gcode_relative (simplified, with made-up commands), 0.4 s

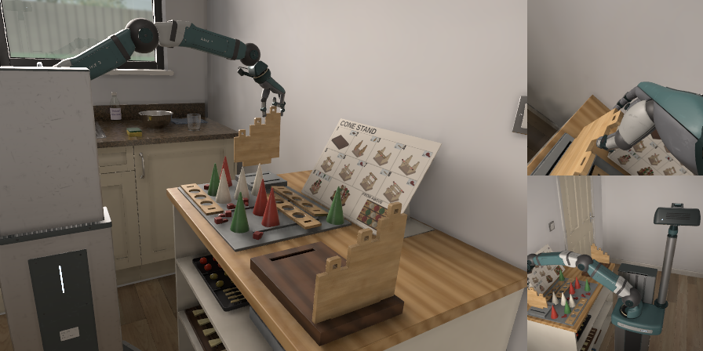R 82 -754 266, 0 -1 -100, 0 -100 1, 39, tips 15 9 125, 15 81 125, 6 44 66. Base. Camera -1148 -47 473, 83 -46 -31, -47 -88 4

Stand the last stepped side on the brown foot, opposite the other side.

G91 G1 X-2.3 Y50.3 Z48.2 A0.0 B0.0 C0.0 S23.9
M100 (middle) 0.0 1.0 -3.0
